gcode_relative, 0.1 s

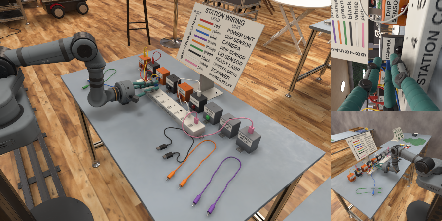R 702 58 71, 99 0 -12, -9 -73 -68, 20. Base. Camera 180 -791 694, 45 65 -62, 82 -57 0

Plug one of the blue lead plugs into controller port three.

G91 G1 X0.1 Y0.4 Z-4.7 A-0.2 B0.4 C0.0 S0.4
